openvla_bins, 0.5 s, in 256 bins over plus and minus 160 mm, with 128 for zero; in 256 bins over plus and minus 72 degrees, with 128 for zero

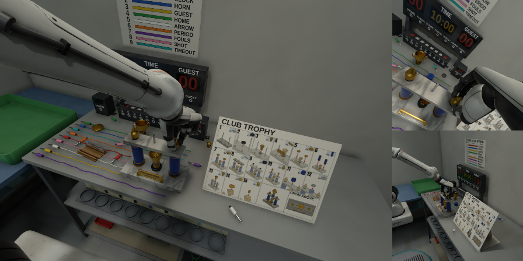R -75 45 635, -9 78 61, 33 -56 76, 16, tips 16 49 175, 35 86 178, 9 87 178, -14 61 80, -31 59 72. Base. Camera 634, 8 -78 -62

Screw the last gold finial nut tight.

128 128 128 126 148 144 1 130 129 128 128 128 128 128 127 127 128 128 128 128 128 128 128 128 128
